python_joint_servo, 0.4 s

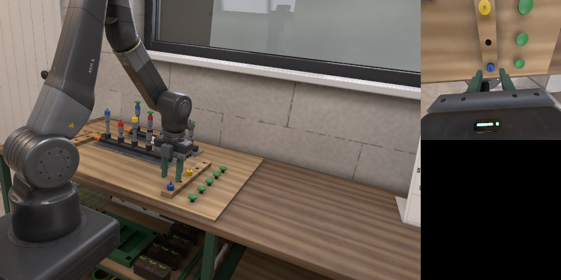R joints 14 29 114 0 38 -14, 377 -149 79, 0 0 -100, -1 -100 0, 39. Torso joints 478. Base. Camera -348 -562 508, 87 36 -34, 41 -91 10
arm.servo_j([0.251, 0.504, 1.982, -0.001, 0.658, -0.246])
arm.gripper.move(0.039)
torso.move(0.478)
base.move(0.000, 0.000, 0.000)

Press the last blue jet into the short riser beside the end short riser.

arm.servo_j([0.245, 0.504, 1.983, -0.002, 0.657, -0.238])
